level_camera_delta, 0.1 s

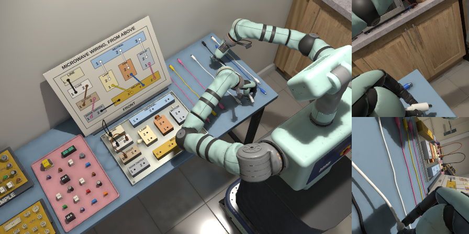R 104 1251 978, -33 90 28, -66 -1 -75, 2, tips 11 27 105, 13 46 106, 5 37 54. L 248 1245 755, 18 95 -25, -81 0 -59, 1, tips 13 -30 104, 13 -49 105, 6 -38 52. Base. Camera 1289, -6 88 47, 100 6 0

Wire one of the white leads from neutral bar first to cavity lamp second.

R489499504499514499498t503511497i502488496m500500500 L498500503502500501499t501489497i502511496 B500500500
